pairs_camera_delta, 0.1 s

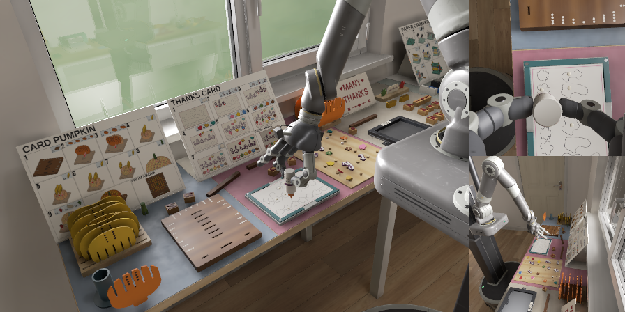R 155 67 1031, -25 91 33, -45 -41 79, 25, tips 0 -26 157, 30 109 170, 0 22 160, -30 109 170. Base. Camera 701, -10 -86 -51

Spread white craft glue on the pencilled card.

position x=+14 y=-2 z=+8 grip=-15 thumb thumb_x=+0 thumb_y=+2 thumb_z=-1 index index_x=+0 index_y=+2 index_z=-2 middle middle_x=+0 middle_y=-5 middle_z=-2 ring ring_x=+0 ring_y=+2 ring_z=-2 | base forward=+0 left=+0 turn_left=+0.0
